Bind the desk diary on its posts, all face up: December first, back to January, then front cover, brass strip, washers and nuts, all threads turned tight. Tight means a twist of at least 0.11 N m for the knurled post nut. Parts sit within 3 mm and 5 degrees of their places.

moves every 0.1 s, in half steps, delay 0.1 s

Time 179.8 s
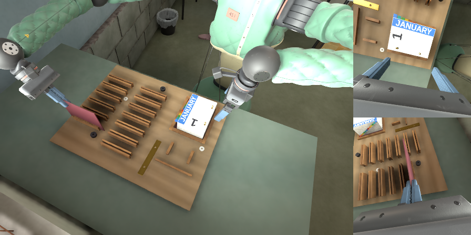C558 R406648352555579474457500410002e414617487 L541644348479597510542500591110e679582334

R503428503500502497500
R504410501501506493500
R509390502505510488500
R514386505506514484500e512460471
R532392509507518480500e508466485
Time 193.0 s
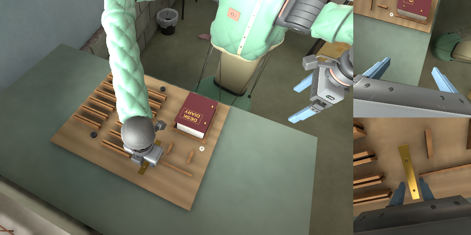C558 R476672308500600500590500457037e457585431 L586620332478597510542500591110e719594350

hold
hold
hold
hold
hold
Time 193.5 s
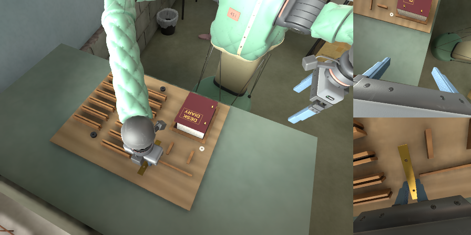C558 R476672308500600500590500457019e457585431 L586620332478597510542500591110e719594350

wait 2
R503484503
R506462505
R516430512
R531412522e513462506
R555416535e515454510
R574434544e514458512
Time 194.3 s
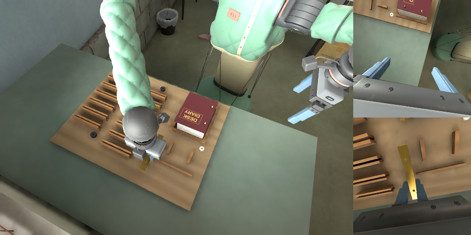C558 R479661310500600500590500457019e458578434 L586620332478597510542500591110e719594350

R585462551e511468509
R593482555e512474505
R596494558e513480501
R600496559e515480498
R597496556e518482495
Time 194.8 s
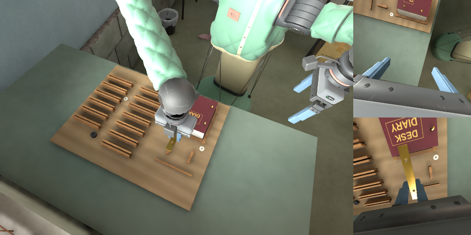C558 R505652325500600500590500457019e460564440 L586620332478597510542500591110e719594350

R599496557e522482493
R593498555e522486490
R585496551e523486489
R568496541e522492487
R546498530e516500488
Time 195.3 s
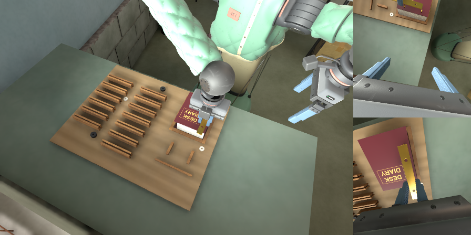C558 R527651337500600500590500457019e464557441 L586620332478597510542500591110e719593350

R521502516e509508487
R508504507
R499504502
hold
hold
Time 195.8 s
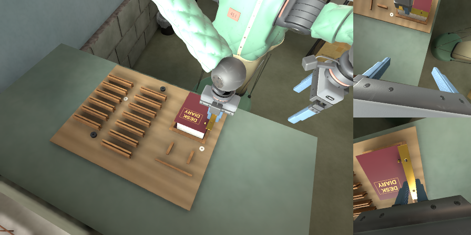C558 R534653341500600500590500457019e466556440 L586620332478597510542500591110e719594350

hold
R499496504498498499500
R495498506
R489500506500498500500
R488500508
R489500509
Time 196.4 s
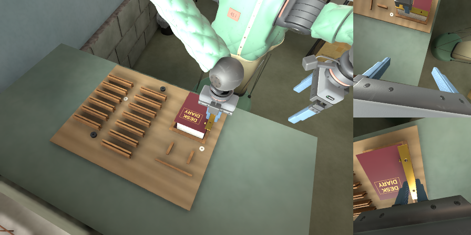C558 R533653341500600500591500458019e465556441 L586620332478597510542500591110e719594350

R491498508
R491498508
R491498508
R492500506
R496502505
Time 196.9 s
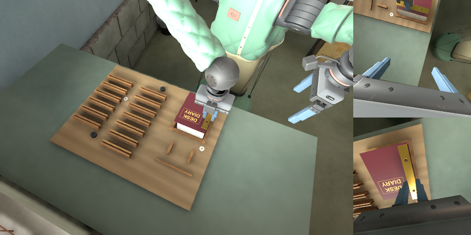C558 R530654343500600500591500458019e463557442 L586620332478597510542500591110e719594350

R499506504
R500506503
R500506503
R500506503
R500508503e506512484
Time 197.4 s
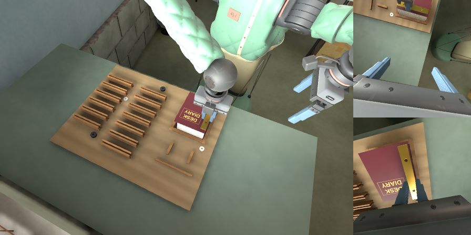C558 R529656343500600500591500458019e462558442 L586620332478597510542500591110e719594350

R500506503
R500504503
R500506503
R499504502
R500496503
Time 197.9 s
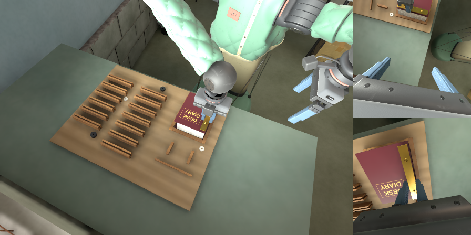C558 R529658343500600500591500458019e463558442 L586620332478597510542500591110e719593350

hold
hold
hold
hold
hold
R500498500
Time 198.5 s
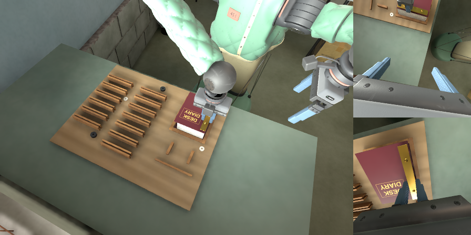C558 R529658343500600500591500458019e462558442 L586620332478597510542500591110e719593350

R498498499
R500498500
R503498500
R503498503
hold
R502498504
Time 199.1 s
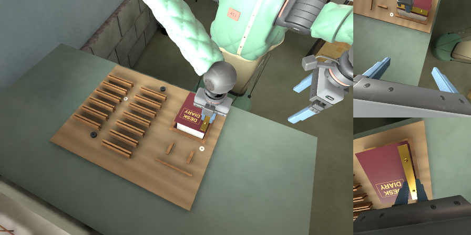C558 R529658343500600500591500458019e463558441 L586620332478597510542500591110e719593350

R500498506
hold
R499498504
R497498503
R497498500
hold
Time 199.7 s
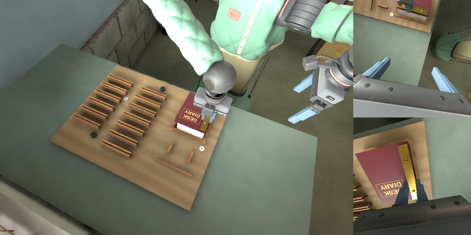C558 R529658343500600500591500458019e462558442 L586620332478597510542500591110e719593350

R500498500
hold
R502498501
R500500503
R500502503
hold
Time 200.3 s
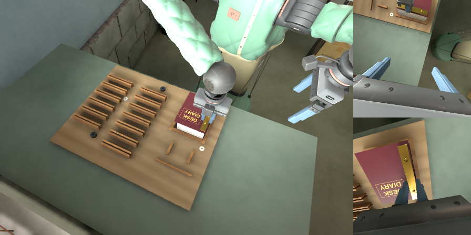C558 R529658343500600500591500458019e462559441 L586620332478597510542500591110e719593350

hold
hold
R500496503500500500511
hold
hold
hold
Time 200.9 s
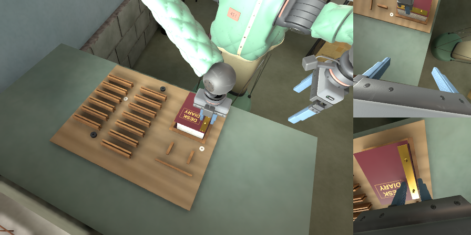C558 R530659343500600500591500458030e462559441 L586620332478597510542500591110e719593350

R498492496
R496480486
R492474464e518514473
R487476433e530524457
R485494415500502500503e536542441
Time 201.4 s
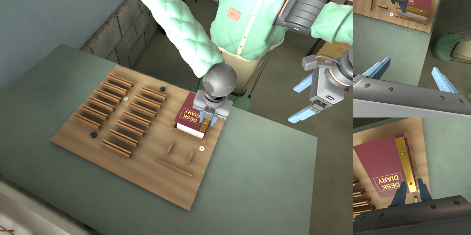C558 R528655337500600500591500458030e464559440 L586620332478597510542500591110e719593350

R483518413e536556435
R486534434
R492540466
R497532492
R499516502
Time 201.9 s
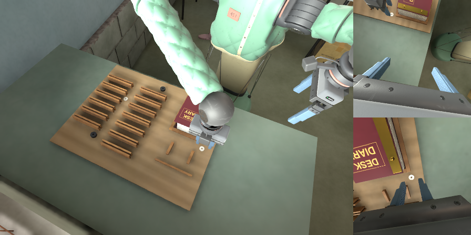C558 R525662320500600501590500457033e470569429 L586620332478597510542500591110e719593350

R500506503
R500502503
hold
hold
hold
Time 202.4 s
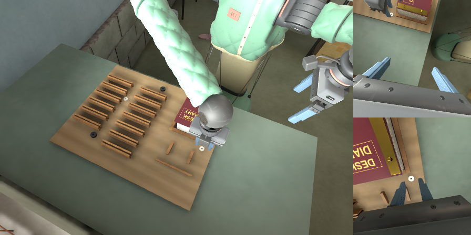C558 R525664320500600501591500457033e470570428 L586620332478597510542500591110e719593350

hold
hold
R499496504
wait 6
R497514503
R496532505e506524484
R496538505
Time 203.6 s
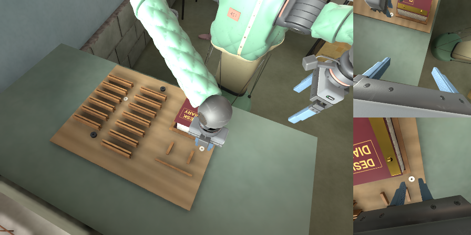C558 R525666320500600501591500457033e469571428 L586620332478597510542500591110e719593350

R499528504499502502500
R500516503
R500504503
hold
R500498503498500499467
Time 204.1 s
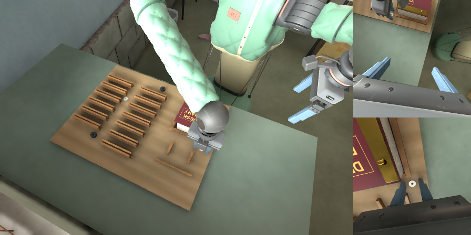C558 R524672320500600500590500457033e469573427 L586620332478597510542500591110e719593350

hold
hold
hold
hold
hold
hold
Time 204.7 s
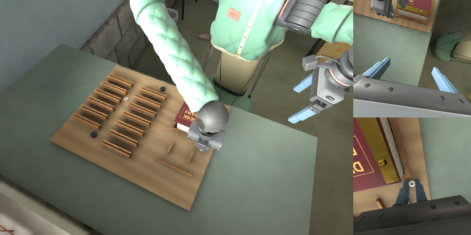C558 R525672320500600500590500457017e469573427 L586620332478597510542500591110e719593350

hold
R499480504
R500458506
R504430514e508476507
R507414528e504462517
R515414553e496456529
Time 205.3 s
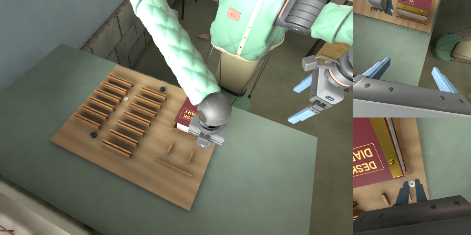C558 R525660323500600499590500457017e469566431 L586620332478597510542500591110e719593350

R522426575e488458538
R527452590e484464539
R529472600e481468539
R529490603e482474535
R527500593e486482528
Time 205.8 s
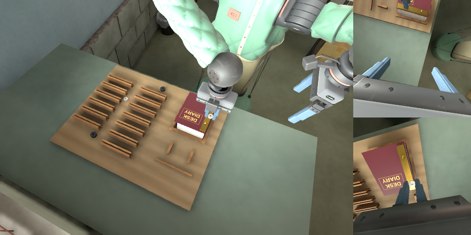C558 R532649343500600499590500457017e464554443 L586620332478597510542500591110e719593350

R520510571e491496513
R514514547e496504502
R506512524
R502508510
R500504503
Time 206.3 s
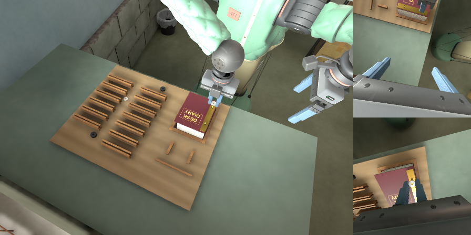C558 R536652356500600500590500457017e462550449 L586620332478597510542500591110e719593350

R500502503
hold
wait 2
R500498503
R500500503
R500504503
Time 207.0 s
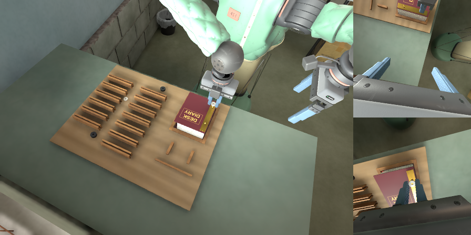C558 R536653356500600500590500457017e461551449 L586620332478597510542500591110e719593350

R499506502
R499504502
R500504503
R500504503500508500500
R500504503500522500500
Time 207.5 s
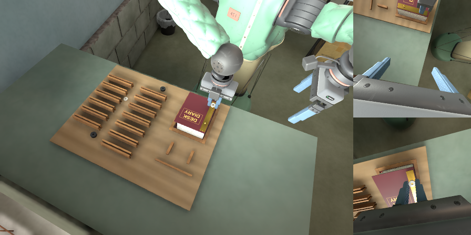C558 R536655356500600500590500456017e461552448 L586620332478597510542500591110e719593350

R500504503500532500500e516494488
R499506504500536500500
R499508504500538500500
R500508503500540500500
R499506502500530500500
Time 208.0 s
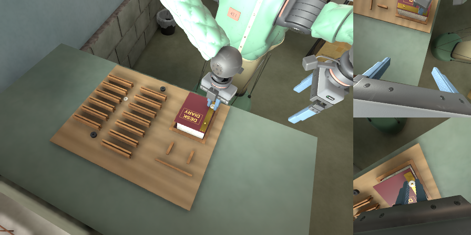C558 R536657357500600500572500431017e465548447 L586620332478597510542500591110e719593350

Re512502489
hold
hold
hold
R500496503500500500513
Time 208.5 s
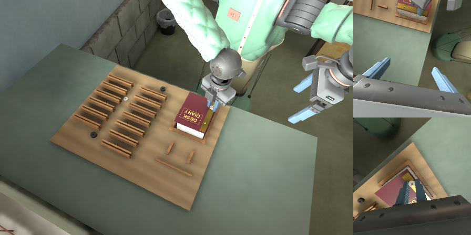C558 R536658356500600500565500424017e466547447 L586620332478597510542500591110e719594350

hold
hold
hold
R496490505
R486476507500498500500
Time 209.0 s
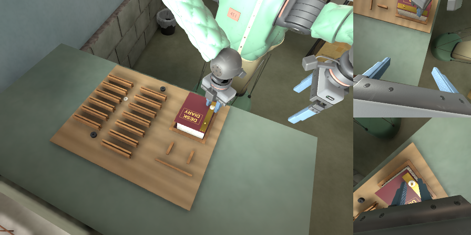C558 R536658356500600500565500424030e467547447 L586620332478597510542500591110e719594350

R465468512500494500500
R437468517500488500500
R414474523500484500500e446516543
R402484526500484500500e443518546
R397492526500484500500e442524548
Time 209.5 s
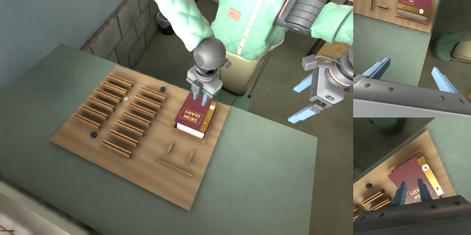C558 R521651360500600500572500431030e458547457 L586620332478597510542500591110e718593350

R394496527500482500500e441532549
R395498528499482502500e445534547
R397496526499484502500e449532546
R394496527500484500500e451532547
R397498526500484500500e456534544
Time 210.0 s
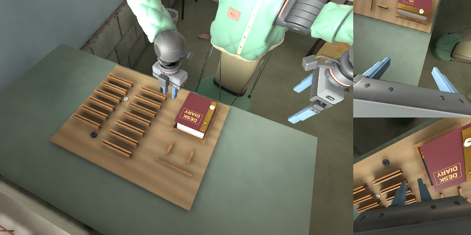C558 R493651366500600500582500443030e442553473 L586620332478597510542500591110e719594350

R397498526500482500500e459534544
R393498528500482500500e460536545
R397502526502484501503e464534541
R394508527500484503500e465538536
R407520524499484502500e469538529
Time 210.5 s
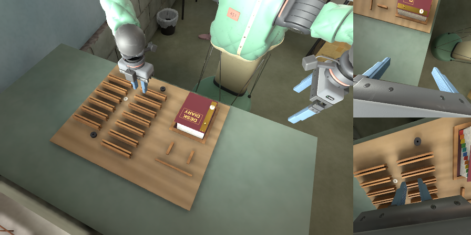C558 R462652374500600500591500458033e429562491 L586620332478597510542500591110e719594350

R416538522500486500500e472542520
R441546515500490500500e475550504
R471544509e474560496
R490532505e482550487
R499518504e491530486
